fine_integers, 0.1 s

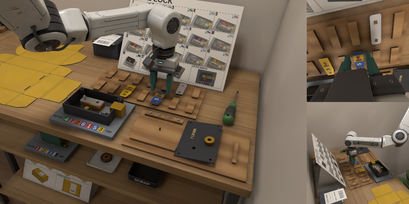R 827 -42 893, 0 0 -100, 8 -100 0, 43. Base. Camera 155 -299 1368, 74 31 -60, 41 -91 4
82675,-4197,89288,31355,1190,-59,4284,0,0,0

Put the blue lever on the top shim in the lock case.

82692,-4192,88950,31352,1177,-52,4284,3,0,1
